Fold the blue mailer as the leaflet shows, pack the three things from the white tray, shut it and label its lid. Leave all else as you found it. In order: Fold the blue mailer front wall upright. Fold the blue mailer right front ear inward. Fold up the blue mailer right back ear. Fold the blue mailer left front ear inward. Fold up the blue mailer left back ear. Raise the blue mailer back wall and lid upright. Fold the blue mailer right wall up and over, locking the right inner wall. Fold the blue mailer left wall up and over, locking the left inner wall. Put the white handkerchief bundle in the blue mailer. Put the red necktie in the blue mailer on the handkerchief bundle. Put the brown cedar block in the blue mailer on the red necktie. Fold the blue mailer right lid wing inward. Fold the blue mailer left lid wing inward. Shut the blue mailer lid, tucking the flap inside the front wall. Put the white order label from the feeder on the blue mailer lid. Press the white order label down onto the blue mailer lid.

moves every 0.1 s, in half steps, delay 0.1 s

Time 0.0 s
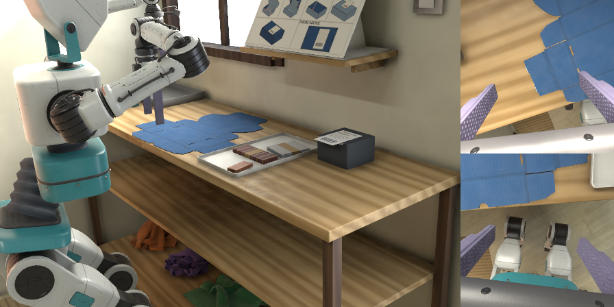C520 R437608644500600500538500408128e473554579 L431591741500600500539500408128e358537731

hold
R500496500 L500496500
R500488500e500488500 L500488500e500488500
R500478500e500476500 L500478500e500476500
R500468500e500466500 L500468500e500466500
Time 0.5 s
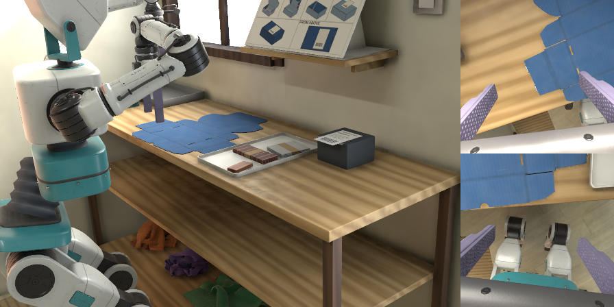C520 R437606644500600500538500408128e473552578 L431589741500600500539500408128e358536731

R500458500e500460500 L500458500e500460500
R500448500e498454501 L500448500e502454499
R499448498e498454501 L499448498e500454497
R500454500e500456500 L500454500e502458499
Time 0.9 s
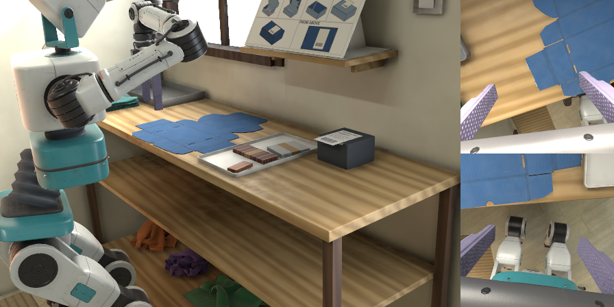C520 R437596644500600500539500408128e472544579 L431579741500600500539500408128e358527731

R500460500e500458500 L500460500e500460500
R500464500e500460500 L500464500e500460500
R500462500e500462500 L500462500e500460500
R500462500e500462500 L500462500e500460500
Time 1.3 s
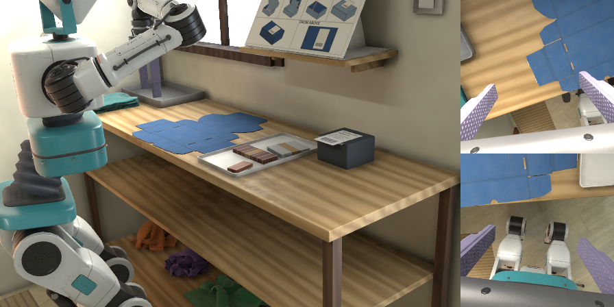C520 R437587643500600500539500408128e472534578 L431570741500600500539500408128e358518731

R500460500e500460500 L500460500e500460500
R500460500e500460500 L500458500e500460500
R500458500e500460500 L500458500e500460500
R500460500e500460500 L500460500e500460500
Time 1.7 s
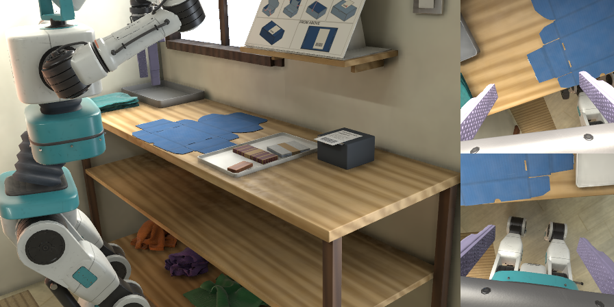C520 R437578643500600500539500408128e472526578 L431561741500600500539500408128e358509731

R500462500e500460500 L500462500e500460500
R500464500e500462500 L500464500e500462500
R500464500e500462500 L500464500e500462500
R500462500e500462500 L500462500e501462502
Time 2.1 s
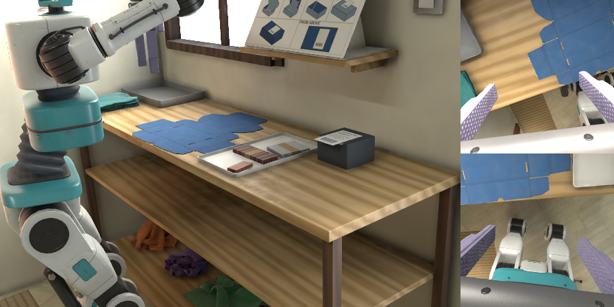C520 R437570643500600500539500408128e472517578 L431552741500600500539500408128e358500731

R500460500e500460500 L500462500e501460502
R500464500e501462502 L500466500e500462503
R500474500e503468500 L500474500e498466504
R500488500e503480500 L500486500e498480501
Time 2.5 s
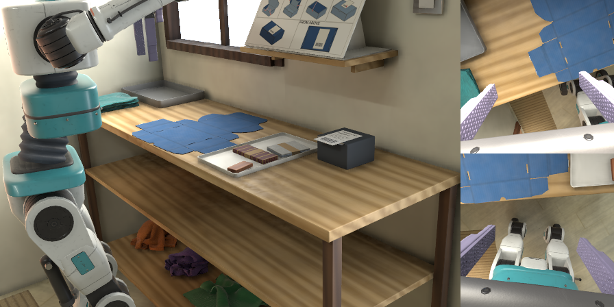C520 R437562644500600500539500408128e472508579 L431544741500600500539500408128e358492731

hold
hold
hold
hold
R500498500
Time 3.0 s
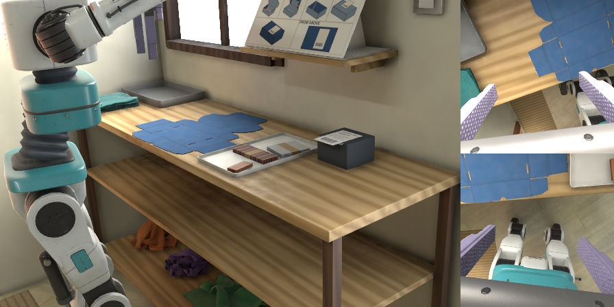C520 R437561644500600500539500408128e473506578 L431544741500600500539500408128e358489731

R506504498500494500460 L493518511491492492460
R516520494500478497460 L479560528471472478460
R524532491500468494460 L473592536455460468460
R526534491500466494500 L481600527451460463460
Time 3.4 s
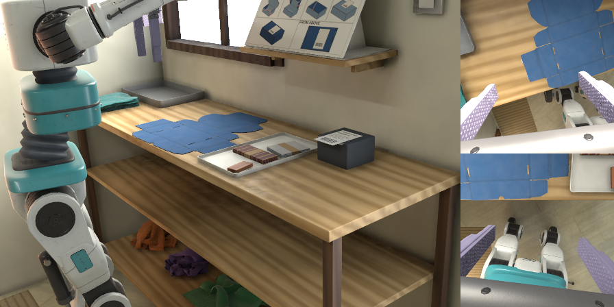C520 R439564642501600501548500412128e474508578 L428552744512598486550482415116e351496736

R527534488499464496500 L495592507453466463460
R528534487499464496460 L514580488459474461460
R529534488500464494460 L532564476467480457460
R528534490500466494460 L552546462473486455460
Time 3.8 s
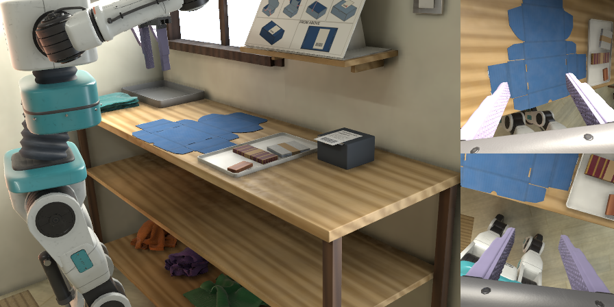C520 R445572640505600501570498429058e477514574 L429571745546581462555441441078e332532742

R527534488500466494460 L568526448480494454460e485602476
R528534487499464493471 L585504434488502455460
R527532488500466494500 L592486423495508460460
R524526491500472494500 L586476419503512469460
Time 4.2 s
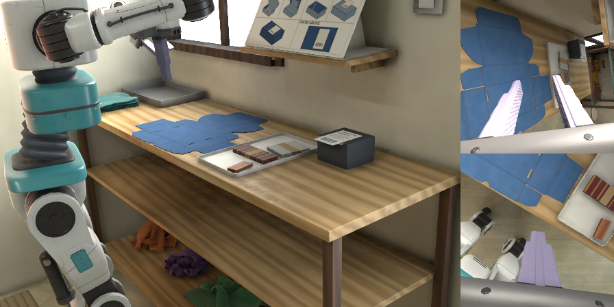C520 R451579638509600503587494450000e479519569 L445575732570555455532419451048e329556738

R519524492499476496500 L580472417506514476460
R519522492500476497500 L570472412507516481480e560526509
R519522492500476497500 L564476405511518488500e579544504
R519524492500476497500 L560478400515520493500e595538501
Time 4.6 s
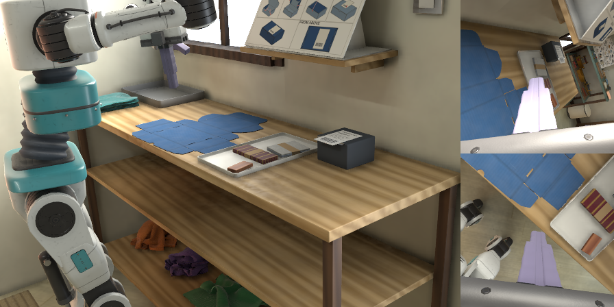C520 R456585636510599505594492468000e480524565 L462570714573545448513417445000e339559741

R519526492500474497500 L552492388523522502500e611526498
R524530491500470494500 L541518372531526515500
R527532488500466494500 L520554381541524531500
R528534487500464494500 L493594417553514544500
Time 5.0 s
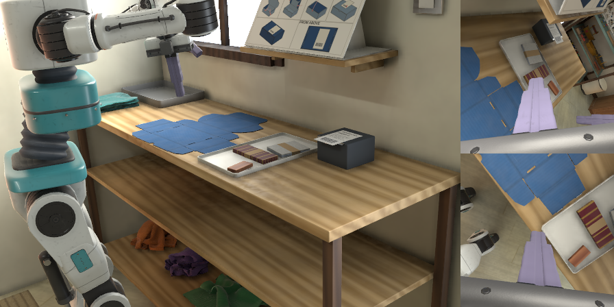C520 R461591634512599508599489489000e481527560 L473571687559560446506430428000e364565740

R527534488500464494500 L462624483562500555500
R525534489500466494500 L434640553571484560500
R527534488500466494500 L437610571558480548500
R528534490500464494500 L468550540529490522500
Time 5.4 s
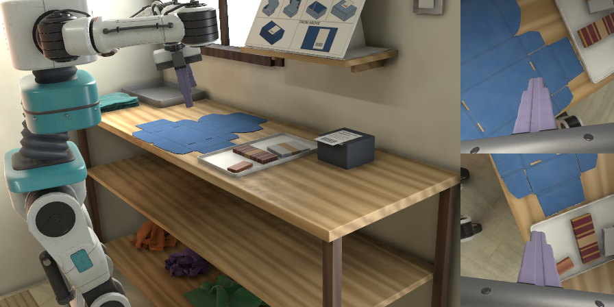C520 R467598631513598512598485516000e482532553 L463598687526595486529478407000e386561736

R522526492500472497500 L491512511508498506500
hold
hold
hold
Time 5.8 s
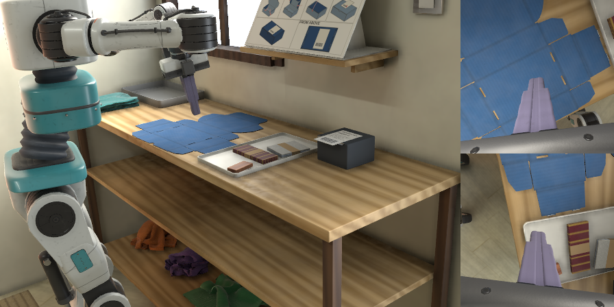C520 R470603630513598514594483531000e481535548 L461602690521598493533486407000e389561735

hold
B500500501
R500500500 B500500510
B500500525
R500500503500498500500 B500500542
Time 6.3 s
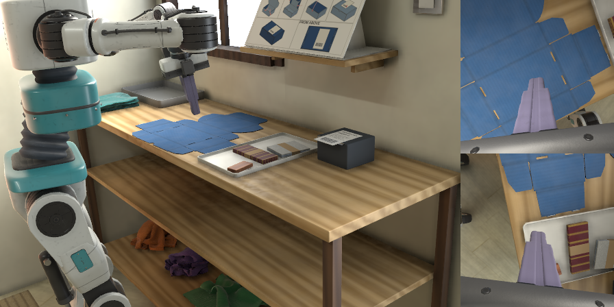C520 R470603631513598514593483532000e482535549 L460601691521598493534486407000e387561735

L500500503 B500500555
B500500562
L498500501 B500500563
B500500558
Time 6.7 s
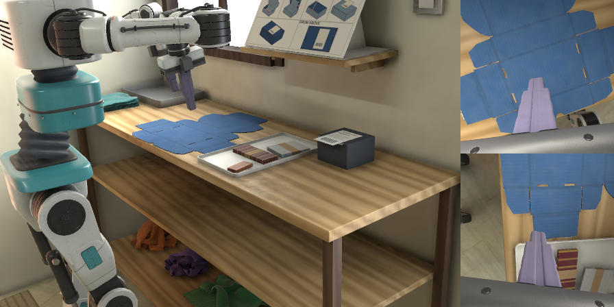C520 R465603647510598516587483547000e490535568 L446602705522598497548486413000e367561737

B500500547
B500500531
B500500513
R501500497 L503500497
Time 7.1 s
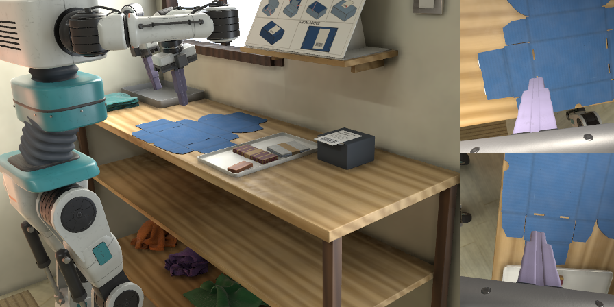C520 R459603660508598517579483559000e494535586 L431602715522597500560486421000e348561735

hold
hold
hold
E499500
E484502
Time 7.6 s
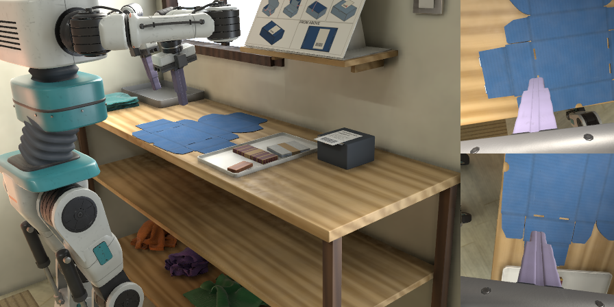C520 R459603660508598517579483559000e494535586 L431602715522598500560486421000e348561735

E458506
E432511
E422512
E434510
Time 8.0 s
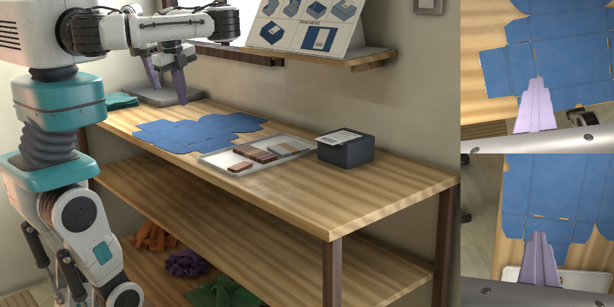C520 R459603660508598517579483559000e494535586 L431602715522598500560486421000e348561735

hold
hold
hold
hold
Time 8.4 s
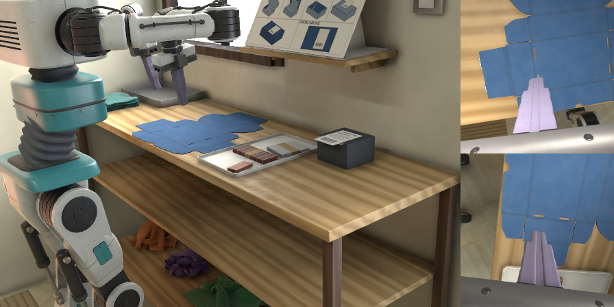C520 R459603660508598517579483559000e494535586 L431602715522598500560486421000e348561735

hold
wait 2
R462522503500500497500 L533532483486500491500
R425544508500500494500 L563564465472500482500
R409552512502500493500 L573578461467502479500
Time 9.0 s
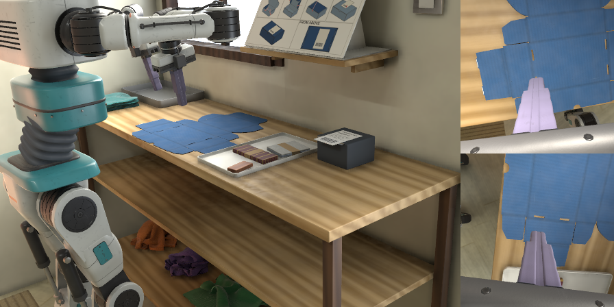C520 R456604660509598517579482559000e494536588 L434604713525597496560482422000e348563734

R408550510502500493500 L572576462467502479500
R409550509502500496500 L562574466472500482500
R415554509500502494500 L547574474479500484500
R430558508500502492500 L527572485488500490500
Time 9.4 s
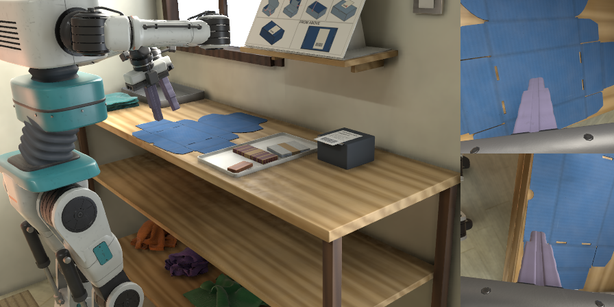C520 R436616663514597518578478559000e487543606 L449621705537589474555456429000e350574729

R447560508502500490500 L511568495
R466562508502500490500 L503556497
R479558506500500489500 L497540497
R490534504500498492500 L483520502
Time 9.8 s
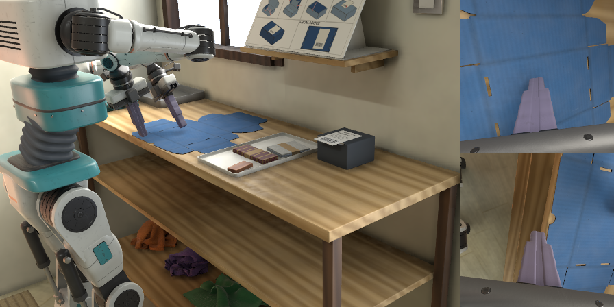C520 R423629664521596519577472558000e476553620 L452635703541586469553450431000e350581724

L467508506
R500502500 L455510507
Re501494501 L456512506
R500500500 L474522502
